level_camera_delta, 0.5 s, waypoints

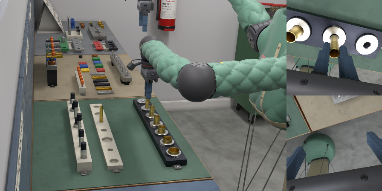R 18 433 2036, 0 100 0, -14 0 99, 110. L 49 646 1686, 0 100 0, -22 0 97, 17. Base. Camera 737, 2 36 93, 100 -5 0

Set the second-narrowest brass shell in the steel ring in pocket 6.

R500500500500500500500 L500513501500500500494 B500500500
